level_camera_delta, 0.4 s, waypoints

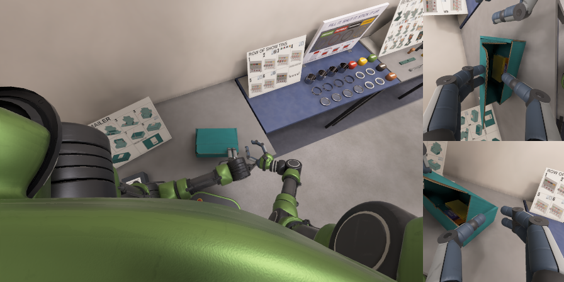R 212 871 335, -54 17 82, 76 -32 57, 26, tips 0 -23 145, 12 21 147, -12 21 146. L 96 834 270, -2 66 75, 1 75 -66, 29, tips 0 23 145, 12 -23 146, -12 -23 147. Base. Camera 1015, 0 92 38, 100 0 0

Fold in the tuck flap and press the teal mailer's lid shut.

R504509519534441457501i500500500m500500500 L499560475500500500499t500500500i500502500m500502500 B500500500
